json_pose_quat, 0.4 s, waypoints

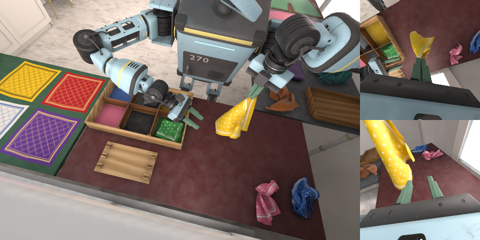R 426 6 210, 20 89 -42, 97 -22 -1, 40. L 378 156 386, 0 -1 -100, 57 83 -1, 1. Base. Camera 785 -43 793, -51 -4 -86, -22 97 9
{"right": {"position": [0.426, 0.006, 0.210], "rotation": [0.339, -0.659, -0.523, -0.421], "gripper": 0.040}, "left": {"position": [0.378, 0.156, 0.386], "rotation": [0.003, 0.296, 0.955, -0.004], "gripper": 0.001}, "base": [0.000, 0.000, 0.000]}

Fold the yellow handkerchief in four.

{"right": {"position": [0.425, 0.032, 0.205]}, "left": {"position": [0.379, 0.155, 0.385], "rotation": [0.003, 0.297, 0.955, -0.004], "gripper": 0.000}, "base": [-0.001, 0.000, 0.000]}
